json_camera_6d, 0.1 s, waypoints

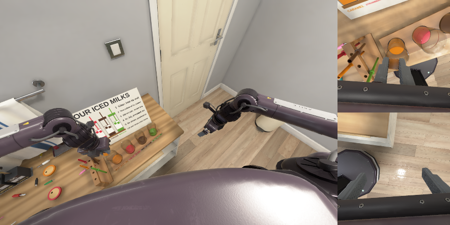R 211 85 649, -20 42 89, 64 -63 44, 110. L -321 199 569, 0 57 82, 98 -17 12, 19. Base. Camera 746, 0 -58 -82
{"right": {"position": [0.211, 0.085, 0.649], "rotation": [-0.743, -0.652, 0.147, 0.640, -0.629, 0.442], "gripper": 0.110}, "left": {"position": [-0.321, 0.199, 0.569], "rotation": [-0.211, -0.805, 0.554, 0.977, -0.171, 0.123], "gripper": 0.019}, "base": [0.000, 0.000, 0.000]}

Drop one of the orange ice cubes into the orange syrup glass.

{"right": {"position": [0.211, 0.086, 0.649], "rotation": [-0.743, -0.653, 0.147, 0.640, -0.629, 0.442], "gripper": 0.110}, "left": {"position": [-0.312, 0.204, 0.572], "rotation": [-0.194, -0.801, 0.567, 0.981, -0.161, 0.109], "gripper": 0.017}, "base": [0.000, -0.001, 0.000]}
